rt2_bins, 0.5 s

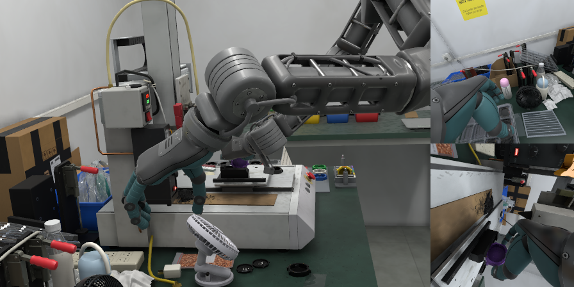R 455 -38 226, 25 -86 -44, 96 28 1, 33, tips 15 14 124, 15 80 125, 6 45 63, -10 43 56. L 230 690 367, 16 -29 -94, -88 -48 0, 60, tips 15 -9 125, 21 -84 125, 5 -84 125, -13 -85 122. Base. Camera -155 1274 629, 45 -86 -24, -89 -45 -7

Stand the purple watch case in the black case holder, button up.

0 137 130 124 128 128 128 207 128 128 128 128 128 128 128 128 128 128 128 128 128 128 128 128 128 128 96 128 128 128 128 128 128 128 128 128 128 128 128 128 128 128
